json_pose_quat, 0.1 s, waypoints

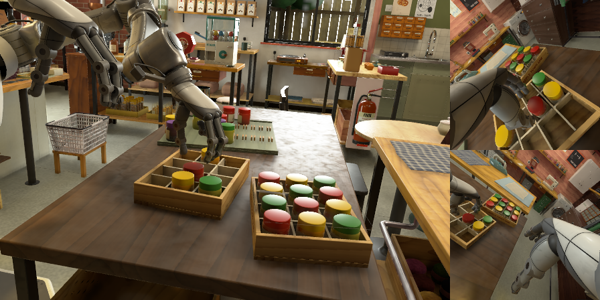R 616 -293 253, 0 0 -100, 100 0 0, 104, tips 9 -10 133, 25 112 135, 6 113 135, -11 113 131. L 735 -41 94, 0 -2 -100, -96 29 0, 51, tips 13 -17 134, 26 -85 136, 7 -84 135, -11 -44 71. Base. Camera 938 -800 365, -17 93 -32, 98 20 6
{"right": {"position": [0.616, -0.293, 0.253], "rotation": [0.002, -0.707, -0.707, 0.000], "gripper": 0.104, "thumb": [0.009, -0.010, 0.133], "index": [0.025, 0.112, 0.135], "middle": [0.006, 0.113, 0.135], "ring": [-0.011, 0.113, 0.131]}, "left": {"position": [0.735, -0.041, 0.094], "rotation": [0.007, 0.598, -0.802, 0.007], "gripper": 0.051, "thumb": [0.013, -0.017, 0.134], "index": [0.026, -0.085, 0.136], "middle": [0.007, -0.084, 0.135], "ring": [-0.011, -0.044, 0.071]}, "base": [0.000, 0.000, 0.000]}

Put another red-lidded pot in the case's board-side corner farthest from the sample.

{"right": {"position": [0.617, -0.293, 0.253], "rotation": [0.001, -0.707, -0.707, 0.000]}, "left": {"position": [0.732, -0.026, 0.096], "rotation": [0.007, 0.601, -0.799, 0.007], "gripper": 0.052}, "base": [0.000, 0.000, -0.001]}
